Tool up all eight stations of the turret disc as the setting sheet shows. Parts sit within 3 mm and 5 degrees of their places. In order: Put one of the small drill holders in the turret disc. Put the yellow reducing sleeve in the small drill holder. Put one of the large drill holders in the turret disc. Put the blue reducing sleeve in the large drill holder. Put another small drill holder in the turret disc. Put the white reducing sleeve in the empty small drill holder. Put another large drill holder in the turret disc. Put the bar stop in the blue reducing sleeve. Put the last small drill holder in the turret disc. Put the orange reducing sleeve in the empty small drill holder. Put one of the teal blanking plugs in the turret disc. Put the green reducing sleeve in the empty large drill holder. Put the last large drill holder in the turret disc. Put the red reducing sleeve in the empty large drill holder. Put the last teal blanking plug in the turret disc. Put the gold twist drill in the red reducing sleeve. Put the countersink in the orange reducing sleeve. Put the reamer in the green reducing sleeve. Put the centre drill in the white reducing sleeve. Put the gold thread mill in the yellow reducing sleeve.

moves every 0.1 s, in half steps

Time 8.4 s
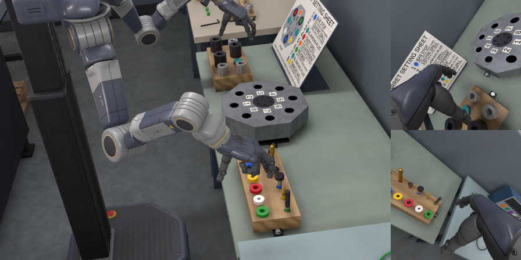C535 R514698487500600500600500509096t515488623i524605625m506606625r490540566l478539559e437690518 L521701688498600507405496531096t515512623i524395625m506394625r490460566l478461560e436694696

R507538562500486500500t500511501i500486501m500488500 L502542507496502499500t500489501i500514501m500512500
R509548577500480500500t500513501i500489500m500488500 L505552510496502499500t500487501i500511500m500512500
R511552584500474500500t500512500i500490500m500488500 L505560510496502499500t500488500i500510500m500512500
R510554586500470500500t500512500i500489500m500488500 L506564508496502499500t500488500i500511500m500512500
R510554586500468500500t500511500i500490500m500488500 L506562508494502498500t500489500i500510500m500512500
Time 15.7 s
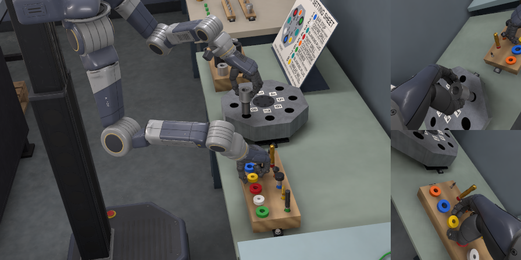C535 R521741534500600500582500558036t515521624i524573625m506572625r490540566l479539560e430702541 L523713605500600500406500534033t515477624i524429625m506430625r489457556l478458551e453692671

R500504500t500505500m500495500 L499518504496500502500
Rt500505500i500494500m500495500 L499530504496500502500
R499502501t500505500i500494500m500495500 L499538504
Rt500505500i500499500m500495500e501498490 L497546503
Rt499500500m500495500 L497546500
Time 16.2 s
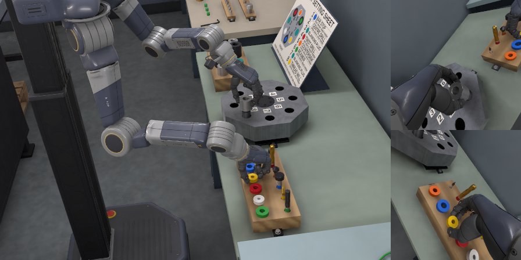C535 R522741534500600500582500558025t515526625i524567626m506565626r490540566l479539560e430702540 L523723605499600498406500534033t515477624i524429625m506430625r489457556l478458551e448695671

Rt500508498i499495499m500497499 L497538500t505462485
Rt502522493i498486496m500491495r500500497l500500498 L497524500
Rt504535485i497481493m499484492 L497508500
Rt504538483i497479492m499482491r500500497l501500497 L496502502
Rr500500497
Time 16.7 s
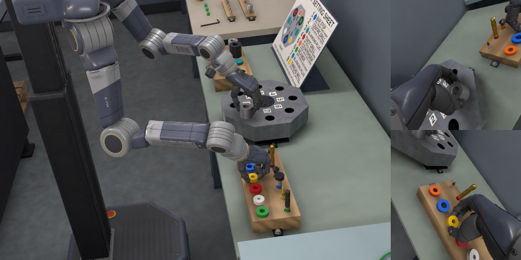C535 R522741534500600500582500558021t516529624i524565625m505563625r490540563l479539557e430702540 L523729605499600498406500534033t515477624i524429625m506430625r489457556l478458551e446696671

Rr500500497l501501497
R497498500r500500497 L496504502t504471490i498515496m499514495
R496488502r500500497l500500498 Lt501490498i499505499m500505499
R499470501l500500498 L499502501t500501500i500499500m500499500
R499448501r500501497l500500498 L499500501t500502500i500498500m501498500
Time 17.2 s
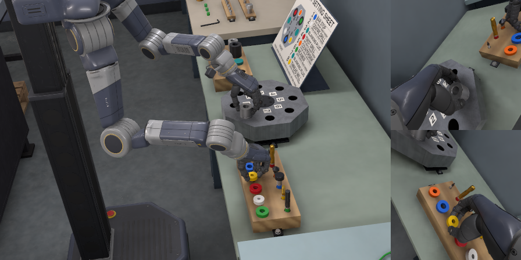C535 R522739534500600500582500558021t515529624i525565625m505563625r491540559l479540554e431702539 L523729605499600498406500534035t516479624i524428625m506429625r489457556l478458551e446696671

R497434503 L496494502t500502500i500497500m500497500
R498432514l500501499 L496474502t500503500i500496500m500496500
R498436533r499501499l500501499 L496452504t500510500i500490500m500489500r500500503l500501504
R498446554 L494442522t500508500i500493500m500492500r500501503l500501503
R497456572 L493446544i500497500r500502506l501502506e503496521
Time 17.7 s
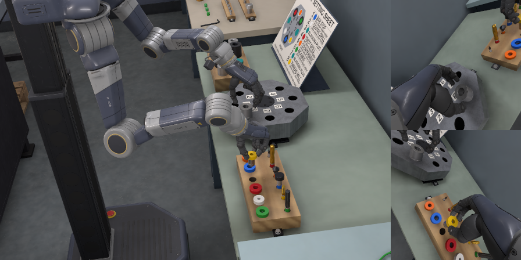C535 R522722540500600500582500558020t515529624i525565625m505563625r490542557l479541552e433701538 L522721607499600498406500534054t515488624i524418625m506419626r490458558l478459554e448695672

R498464584i496479492r500501499l500501499 L486460573t500501500r500501503l501501503e482504532
R498470587 L482474596l500500503
R497474588 L480488605500502500500t500499500r500500502l500500502
R498478587 L481496606
R498480587 L481500606501502501500r500500502
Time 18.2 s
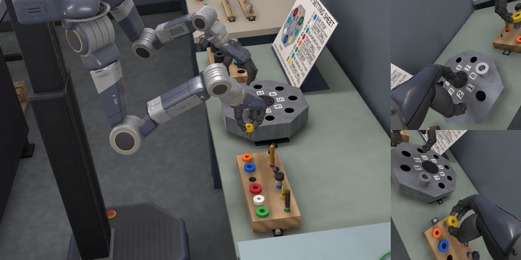C535 R522715564500600500582500558020t515529624i526565625m505563625r490542556l478542551e436701541 L519714632500600497406500534055t515488624i524418625m506418626r490459563l478461558e436699680

R498480587 L480502605r500500502l501500501
R500480585e530494500 L481502603501502499500
R498480587e533490499 L482502605501504499500r500500502
R498482587e536490505 L481502606
R498488587 L480502605501502501500
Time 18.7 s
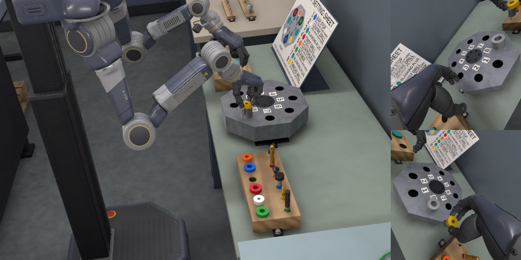C535 R522710585500600500582500558020t515529624i526565625m505563625r490542556l478542551e444699542 L515715658500600498407501537055t515488624i524418625m506418626r490459565l479461559e424702681

R498496581 L480502605501504501500
R497504572 L482502605
R498512551 L482502605503502500500
R497520527 L481502603501502499500e496492531
R496514510 L478502603500502500500
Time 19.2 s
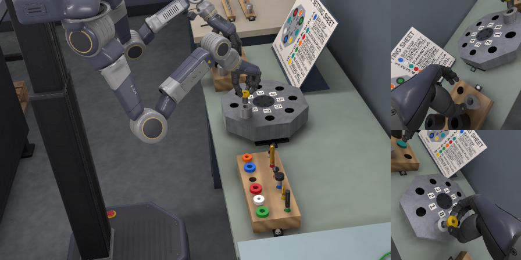C535 R523712605500600500582500558020t515529624i526565625m505563625r490542556l478542551e449698546 L510716690500600499408500539055t515488624i524418625m506418626r490459566l479461559e422701686

L480502605501502501500
R499498499 L481500603503502500500
L481502603501502499500
L481504603500502500500
L482506602
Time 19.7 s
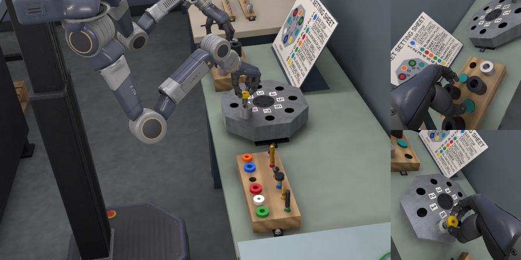C535 R522713605500600500582500558020t515529624i526565625m505563625r490542556l478542551e449698546 L505717720500600499409500541055t515488624i524418625m506418626r490459566l479461559e423697697

Ri495478492r500501500 L482514599
L482524593
L487536563501502499500
L491546535
L495544512e494498500
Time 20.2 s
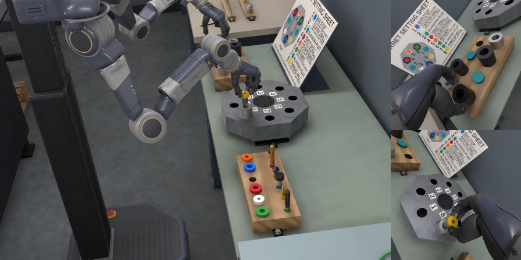C535 R522713605500600500582500558020t515529624i525565626m505563625r490543556l478542551e449698546 L502726740500600499409501542055t515488624i524418625m506418626r490459566l479461559e425692705

L497534500e494502498
L498520496
hold
hold
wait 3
R498498496 L498496496
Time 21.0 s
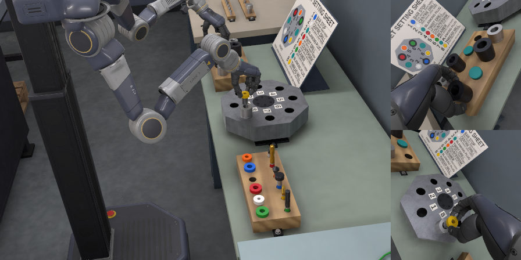C535 R522713605500600500582500558020t515529624i525565626m505563625r490543556l478542551e449698546 L502731741500600500409500542055t515488624i524418625m506418626r490459566l479461559e424693704

hold
hold
hold
R498508496503500497500 L500500497t500495500i500505500m500505500
R500520494507500495500
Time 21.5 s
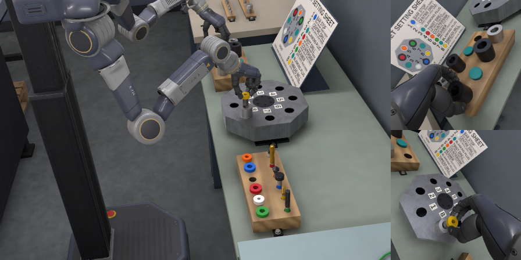C535 R523714605501600501582498558020t515529624i525565626m505563625r490543556l478542551e448699546 L502731740500600500409500542049t515485624i524421625m506421626r490459566l479461559e424693704

R498530496 L498500496t500495500i500505500m500505500
R498534496 Lt500496500i500505500m500505500
R499532499t503536484i495477491 Lt500501500i500505500m500501500
R499528499 Lt500493499i499503499m500504498
R497516497 Lt502477495i498509498m500510497r500500498l500500498
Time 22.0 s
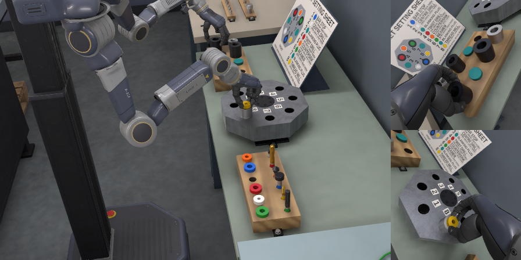C535 R523722604502600503582497558021t515529624i522565626m504563625r490543556l478542551e442701547 L502731740500600500409500542043t515483624i524425625m506425625r490459566l479461559e424693704

Lt503463489i498516496m500516495r500500497
L499496499t504461487i498518496m500518494l501500497
Lt503461487i498520495m500520494r500500497
Lr500500497l501499498
Ll501499498
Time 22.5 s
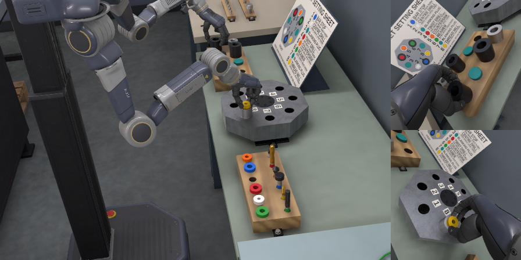C535 R523722604502600503582497558021t515529624i522565626m504563625r490543556l478542551e441701547 L502731740500600500409500542041t515481624i525426625m506425625r490459561l479460555e424693704

Rt502528489i499483494m501486494 L500494497t504461486i497520495m499520493r500499497l500500498
Rt500510497i500494498m501495498 L499476499l500500498
R499500499t500499500i499501500m500501500 L499452499
R497498497t500498500i499502500m500502500 L499416499r500499497l500499498
R496494496t500498500i499503500m499503500 L498388493
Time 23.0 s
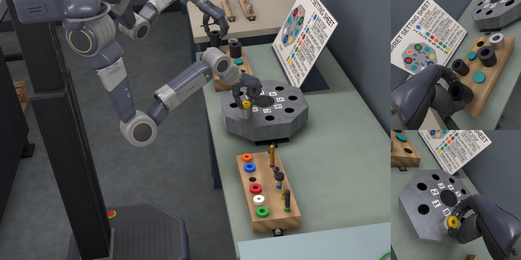C535 R523722605502600502582497558026t515526624i522568626m504566625r490543556l478542551e441701547 L502720740500600499409500542040t515481624i525426625m505425625r490458557l478459552e424692706

R497480495t500497500i499504500m499504500 L501388474
R497466492t500491500i500509500m501510500r500498504l500498504 L504402450
R497464479t500493500i501506500m502508500r500499503l500499503 L506430420
R498472463r500498506l501498505 L508454400e501516477
R495486442r500499504l500500503 L509474390e498522469
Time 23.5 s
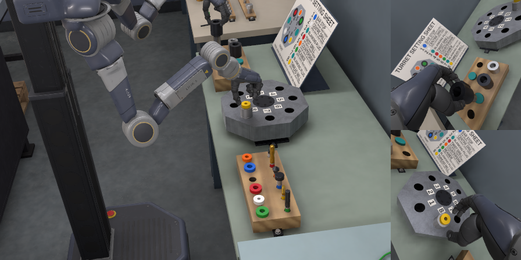C535 R523715599502600503582497558042t515518624i523575626m506575625r490541561l478540555e443701546 L504701722500600500409500542040t515480624i525426625m505426625r490458556l478459552e426692705

R494500425i501499500r500500504l500500503 L510484389500500500500e501522463
R494512420499500501500r500500502l500500502 L509490388e500522460
R495520418r500500502 L510492386e501520463
R495526418r500500502l500500501 L511494387e504516466
R495526418499500501500m501500501r500500502l501500501 L510494389e507514468
